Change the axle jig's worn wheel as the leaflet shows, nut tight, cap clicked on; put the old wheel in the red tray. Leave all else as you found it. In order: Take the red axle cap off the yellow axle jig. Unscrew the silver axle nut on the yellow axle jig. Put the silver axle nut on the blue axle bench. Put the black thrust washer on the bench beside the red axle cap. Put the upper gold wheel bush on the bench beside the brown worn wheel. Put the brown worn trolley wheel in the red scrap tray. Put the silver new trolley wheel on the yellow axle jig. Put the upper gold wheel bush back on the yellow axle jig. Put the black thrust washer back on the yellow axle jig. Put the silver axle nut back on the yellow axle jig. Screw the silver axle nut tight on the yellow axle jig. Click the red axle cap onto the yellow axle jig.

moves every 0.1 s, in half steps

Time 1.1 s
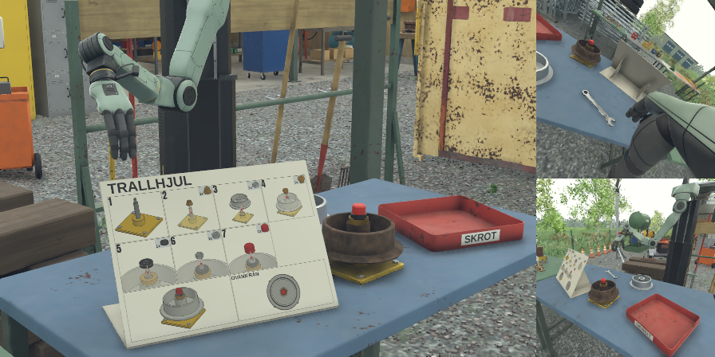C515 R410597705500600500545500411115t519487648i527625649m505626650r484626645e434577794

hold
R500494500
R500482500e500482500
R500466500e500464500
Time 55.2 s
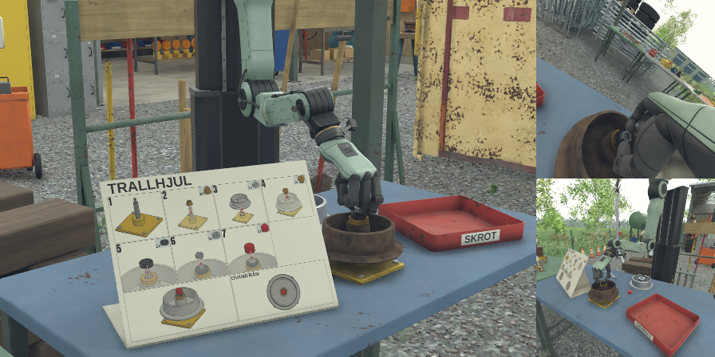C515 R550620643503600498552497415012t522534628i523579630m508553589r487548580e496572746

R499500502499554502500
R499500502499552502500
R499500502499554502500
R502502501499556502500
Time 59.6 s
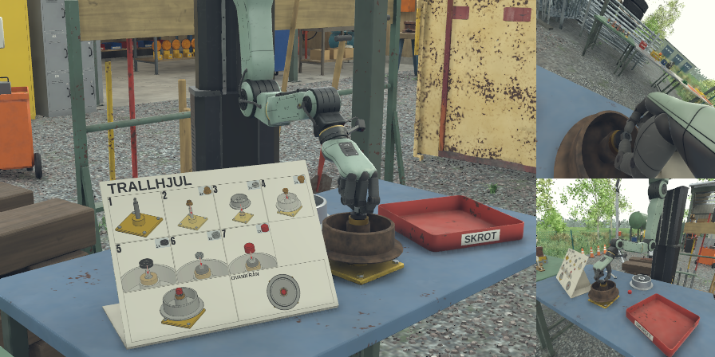C515 R550620643502600497550496413005t522539628i525571630m508555576r487552568e496573747

R501500498500446500500
R501498498500446500500
R501498498500442500500
R501500498501440498500
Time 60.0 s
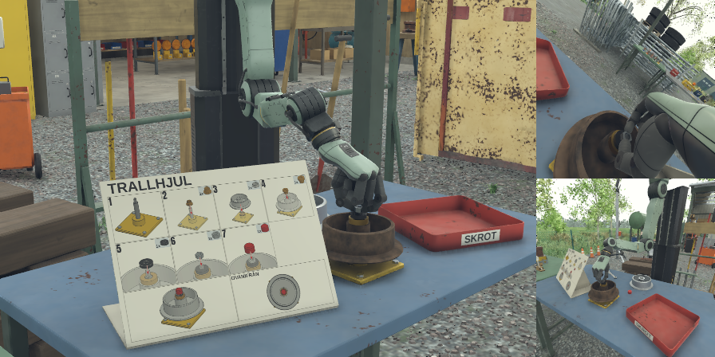C515 R551620643503600497582496442005t522538628i525571630m508555576r487552568e496572741

R501500498503436500500
R501500498502432501500
R501500498502430501500
R503498500502428501500
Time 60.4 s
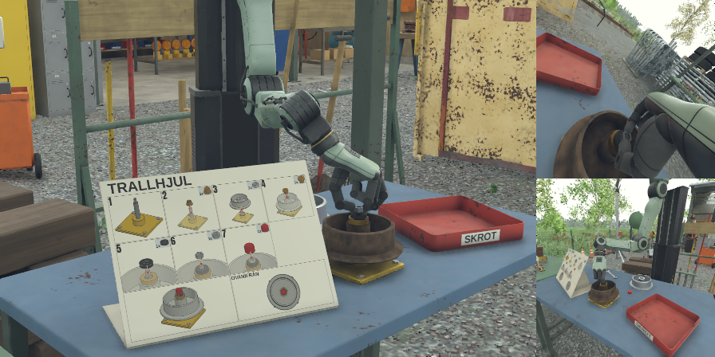C515 R551620643504600499600496491005t522538628i525571630m508555576r487552568e498568726

R503498500502428501500
R503500500502428501500
R502500501502428501500
R502498501502428501500
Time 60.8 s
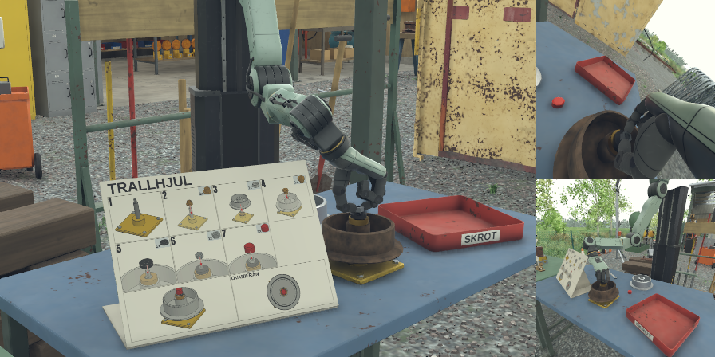C515 R552620643504600501589496545005t522539628i525571630m508555576r487552568e503560709

R502498501502428501500
R502500501500428503500
R502498501502434504500
R502498501502444504500
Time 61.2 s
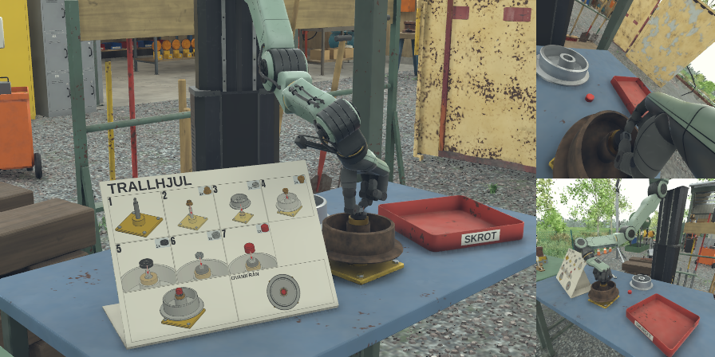C515 R552620643503600503556496583005t522539628i525571630m508555576r487552568e510548695

R500498500500462503500
R500498500500482503500
hold
hold
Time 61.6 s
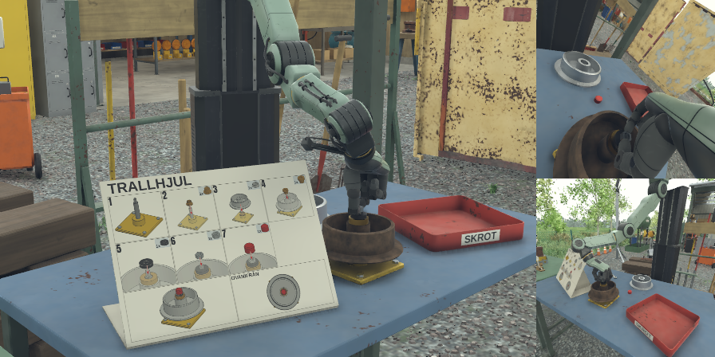C515 R552620644502600503545496589005t522539628i525572630m508555576r487552568e514543690

Rt501508497i501493497
R500500500499504502500t500503499i500497499
R500500500500518500500t500499500i500501500
R500500500500534500500
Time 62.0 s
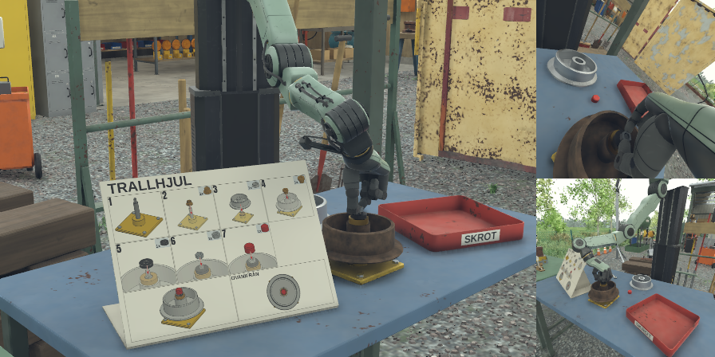C515 R552620643502600503553496585007t522537629i524573630m508555576r487552568e513545692

R498500499500552500500t500499500
R498500499500566500500i500501500
R496500499500570500500t501497500i500503500
R497502500500570500500t501495500i500504500
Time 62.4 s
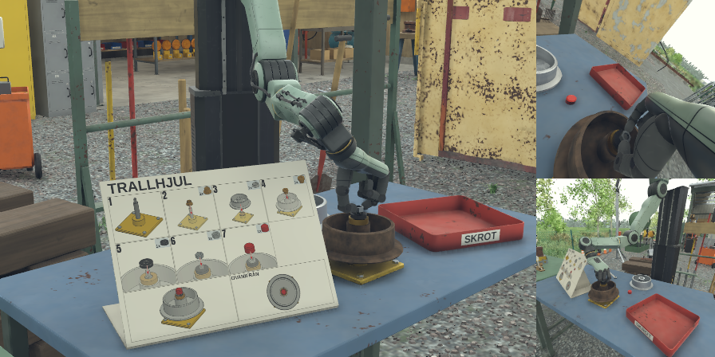C515 R552619643502600502587497549011t523535629i524575630m508555576r487552568e505556703

R497502500500572500500i500504499
R498502499498572499500t500499500i499503500m500499502r500499502
R497502500498572499500t499502500i499501500m500499506r500498506
R496502502498572499500m500500507r500497508
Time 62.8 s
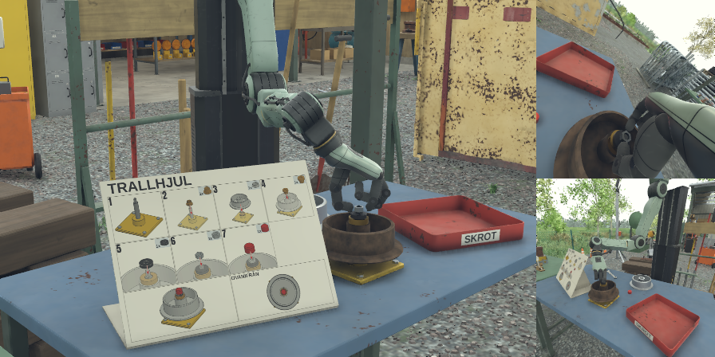C515 R551620643503600501600497496014t522533629i524579630m508553580r487550572e499565720

R497500500498572499500m500500507r500498508
R497500500500570500500m500500506r500499506
R499502502499568502500m500499505
R499502502497566500500m500499504
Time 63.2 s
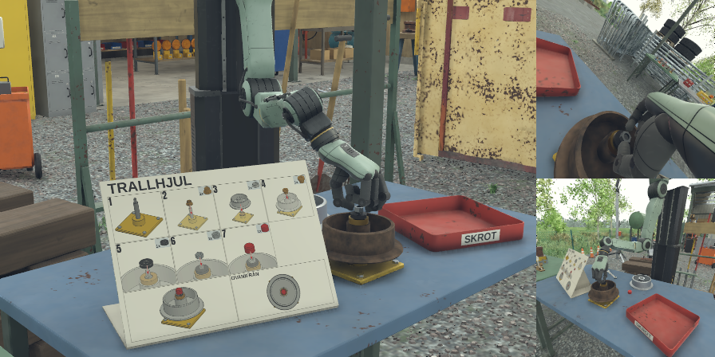C515 R551620643503600499584497445012t522534629i523578630m508553588r487549579e497571736

R499502502497562500500r500500501
R499502502499558502500
R499502502499554502500
R499502502499554502500
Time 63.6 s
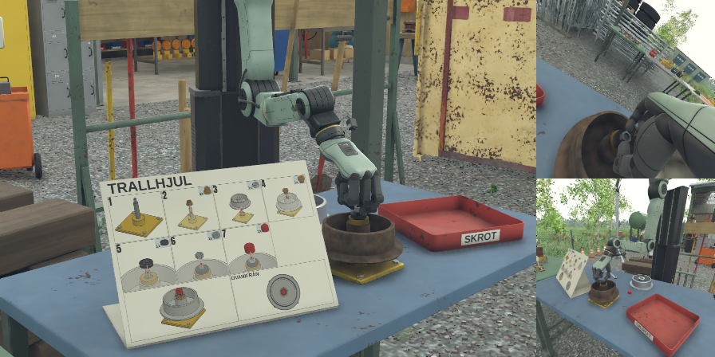C515 R550620643502600498552497415012t522534629i523578630m508552589r487549580e496572745

R499502502499554502500
R499500502499552502500
R500500503499554502500
R500502503499556502500
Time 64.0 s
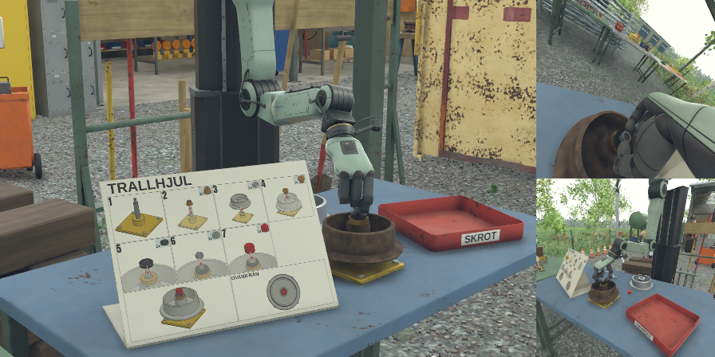C515 R550619643501600497512497401012t522534628i523578630m508552589r487549580e497573748

R500502503499558502500
R500500503502560501500
R502500501502564501500
R502502501500568503500
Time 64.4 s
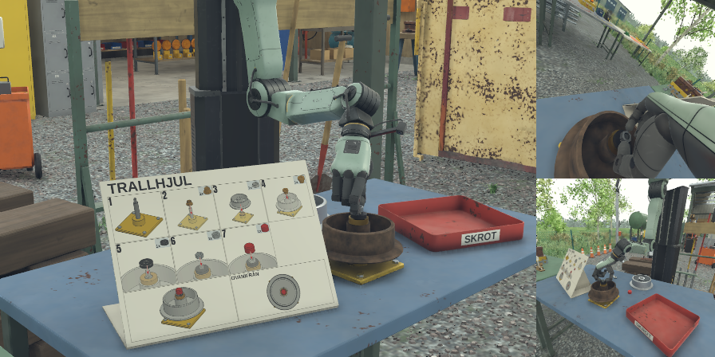C515 R550620644500600496465496406012t522534628i523578630m508552589r487549580e502572744

R502502501500570503500
R502500501502572501500
R502500501502572501500
R502500501503572502500
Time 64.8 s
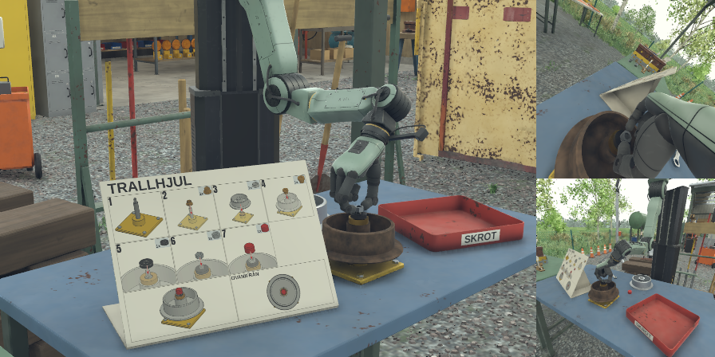C515 R550620644498600496421496438012t522534629i523578630m508552589r487549580e513568734

R502500501503572502500
R503498502503570500500
R502498501503564500500
R502498501504554501500
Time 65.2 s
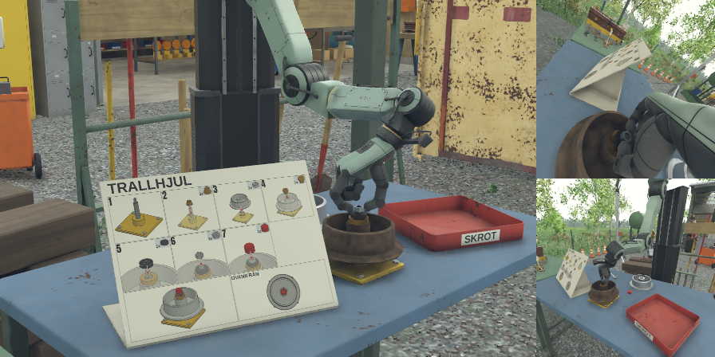C515 R550620644497600498401497485012t522534628i523578630m508552589r487549580e524560721

R502498501504536501500
R500498500502516501500
hold
hold
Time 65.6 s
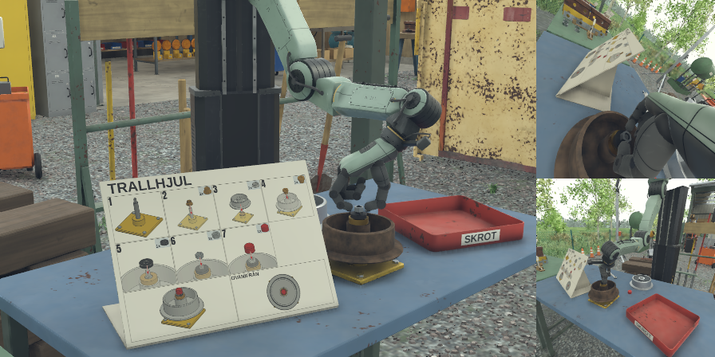C515 R551619645496600499400496497012t522534628i523578630m508552589r487549580e528556715

Rt500502500i500498500
R500502500501498498500t500505500i500496500
Ri500496500
R500500500500496500500i500496500
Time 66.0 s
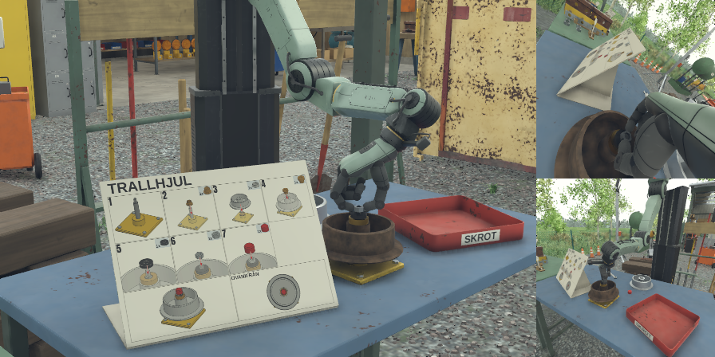C515 R551620644497600500400497495007t522538629i524575630m508552589r487549580e527556716

R500500500500482500500t500497500i500496500
R497500500500468500500t500498500i500499500
R497500500500450500500t501502498i501497498m500500499r500500499
R498500499500434500500t501508496i501493496m500500496r500500496
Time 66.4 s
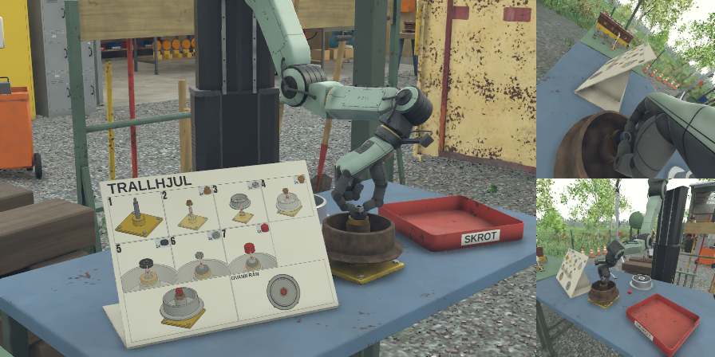C515 R550620644497600499406497465007t522537628i524573630m508553589r487549579e523561722

R498500499499428502500t501510495i502490495
R498498499497428500500t501509496m500500496r500500496
R498498499498428499500t501510496i502491496m500500496r500500497
R500498497498428499500m500500496r500500497
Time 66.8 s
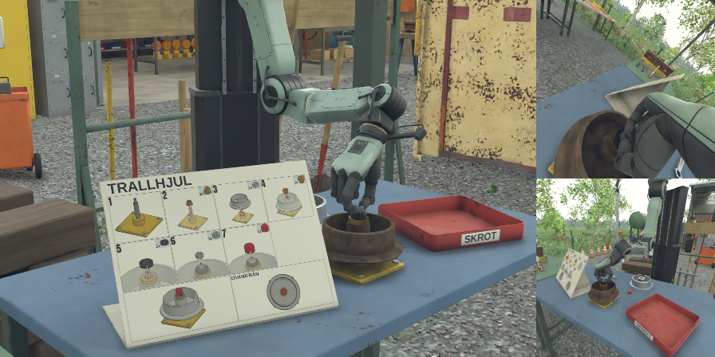C515 R550620644497600498439497421005t522538628i525572629m508553583r487549574e511568735

R500498497498430499500t501510496i501491496m500500496r500500497
R500498497498430499500t502511496m500500496r500501497
R500498497498432499500
R500498497500436497500i502490496m500500497r500501497
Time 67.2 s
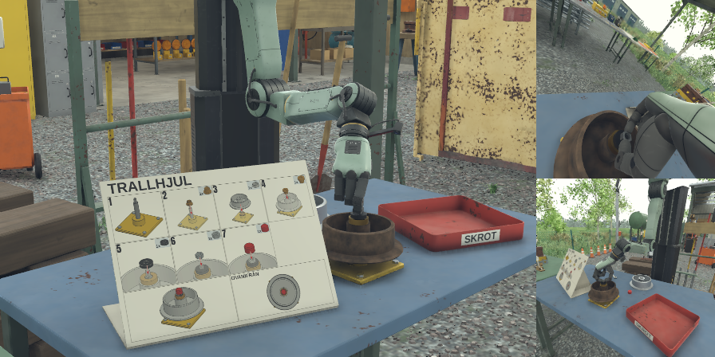C515 R550620643499600497487497401005t522538628i524572630m508553578r487550571e501572744

R500498497500440497500
R501500498497444498500m500501498r500501498
R501500498498446499500
R501500498500446497500r500502499
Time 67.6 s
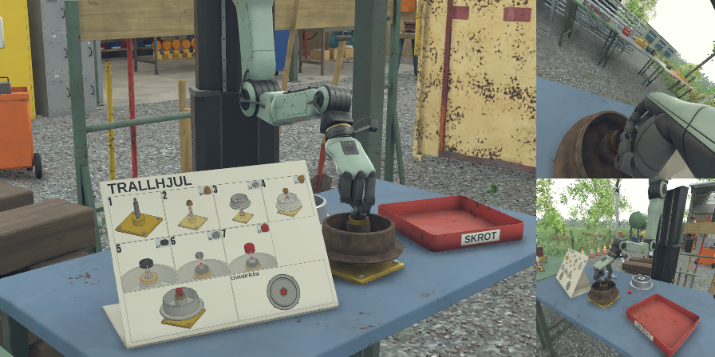C515 R550620643500600497530497405005t522538628i525571630m508554576r487551568e496573748

R501498498500446497500
R501498498501446498500
R501498498500446500500
R501498498500446500500
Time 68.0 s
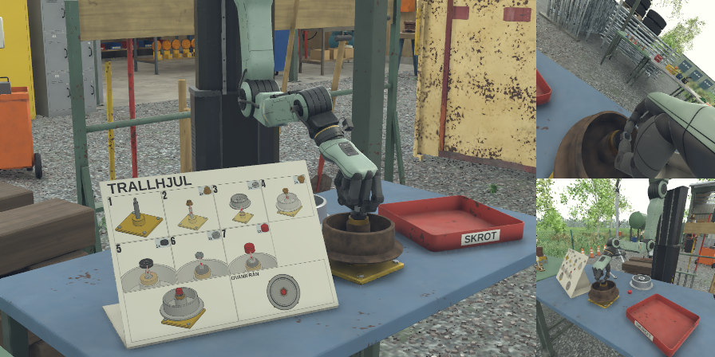C515 R551620643502600497566496425005t522538628i525571630m508554576r487552568e496572745

R501500498500442500500
R501500498500440500500
R501500498503436500500
R503500500503432500500
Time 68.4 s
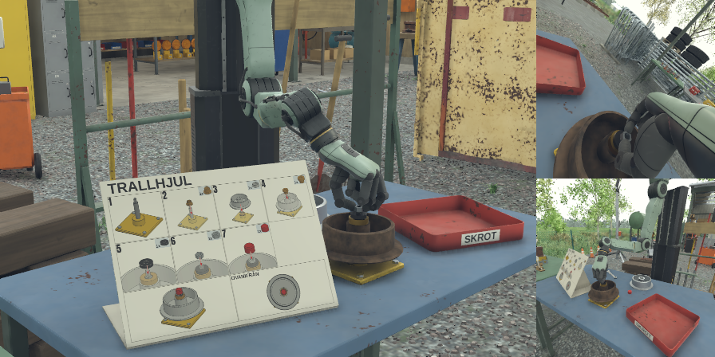C515 R551620643504600499593496464005t522538628i525571630m508554576r487552568e497570734

R503498500502430501500
R503498500502428501500
R503500500502428501500
R502500501502428501500
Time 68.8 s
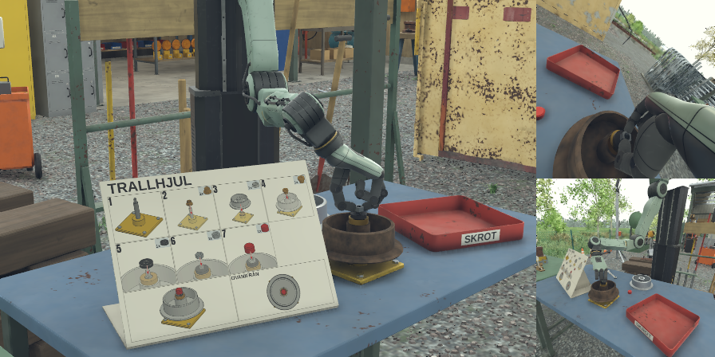C515 R552620643504600500598496519005t522538628i525571630m508554576r487552568e500564718

R502498501502428501500
R502498501502428501500
R502500501502428501500
R502500501500428503500
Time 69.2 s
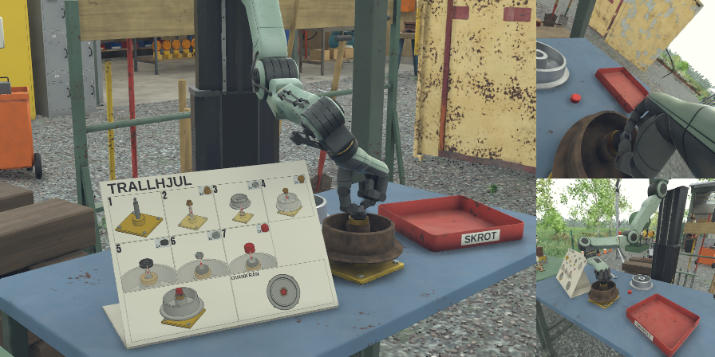C515 R552620643504600502574496568005t522538628i525571630m508554576r487552568e506554701

R502498501502434504500
R502498501502444504500
R500498500500462503500
R500498500500482503500
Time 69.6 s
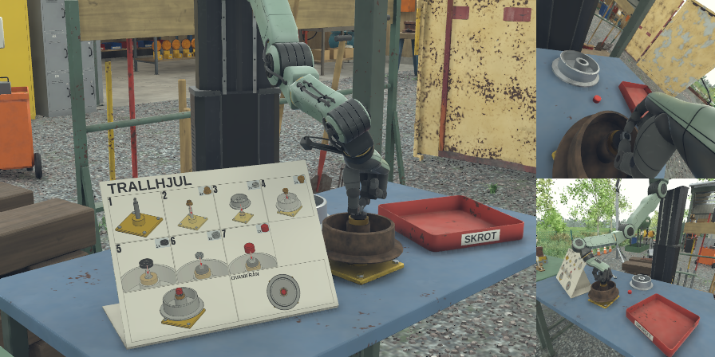C515 R552619644503600503545496589005t522538628i525571630m508554576r487552568e513544691

hold
hold
Rt502508497i501493497
R500500500499504502500t500503499i500497499
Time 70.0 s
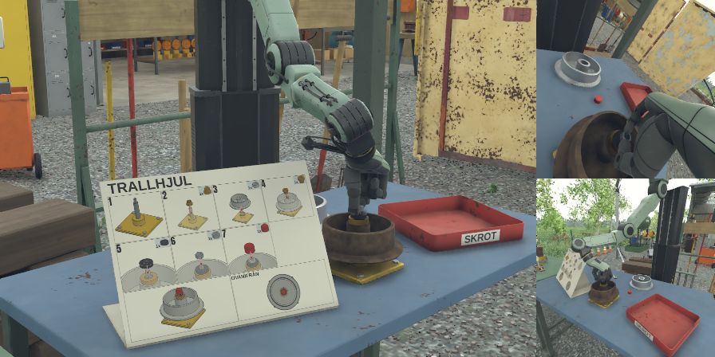C515 R552619644502600503545496589005t523538629i525571630m508554576r487552568e514543690

R500500500500518500500t500499500i500501500
R498500499500534500500
R498500499500550500500t500499500
R498500499500562500500i500501500
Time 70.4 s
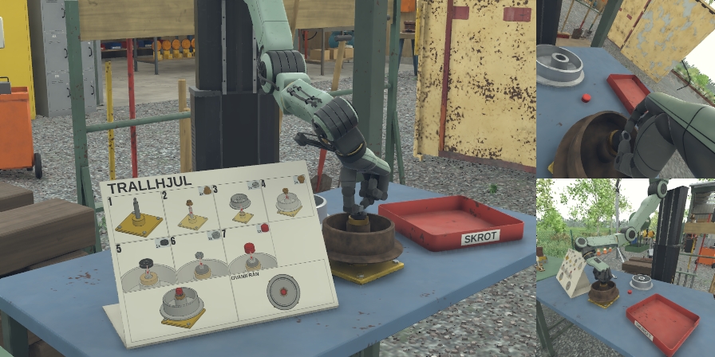C515 R552619643502600503570497572008t522537629i524573631m508554576r487552568e510549696

R497500500500568500500t501497500i500503499
R497502500500570500500t500495499i499504499
R497502500500570500500t500496500
R498502499498568499500t500499500i500503500m500499503r500499503
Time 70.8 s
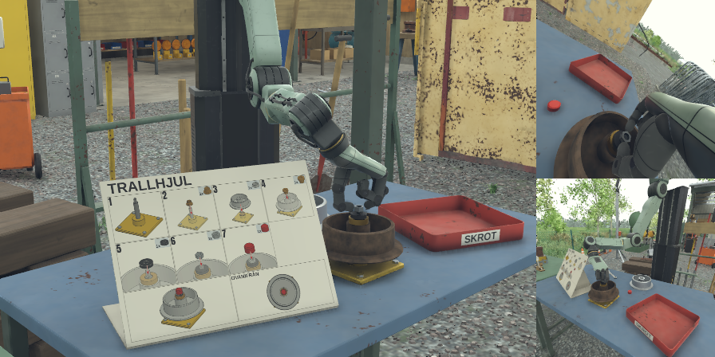C515 R552619643503600502597497526014t522532628i524577630m508554576r487552568e502560710

R497502500498568499500t500502501i500502501m500500507r500498506
R497502500498570499500t500502500m500500507r500499506
R497500500498570499500m500500507r500499506
R497500500500568500500m499499506r500499506
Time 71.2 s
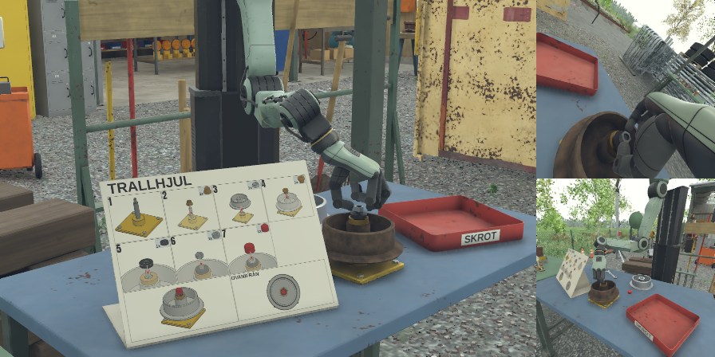C515 R551619643504600500596497473013t522534629i524579631m508553585r487550575e498568727

R497502500500568500500m499499505r500498505
R499502502497566500500
R499502502497562500500m500500502
R499502502499560502500
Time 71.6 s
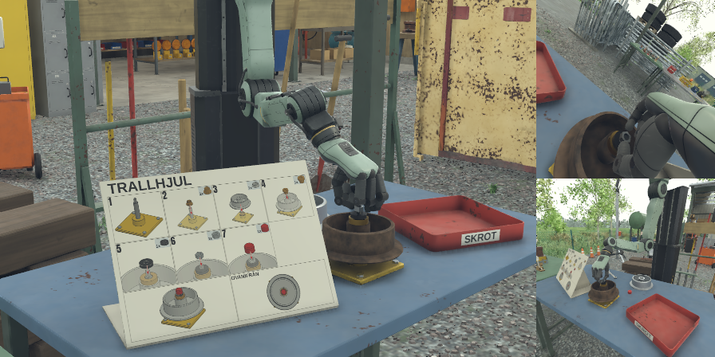C515 R551619643503600499571497430012t522534629i524579631m508552589r487548579e496572741

R499502502499554502500
R499502502499548502500
R499502502499536502500
hold
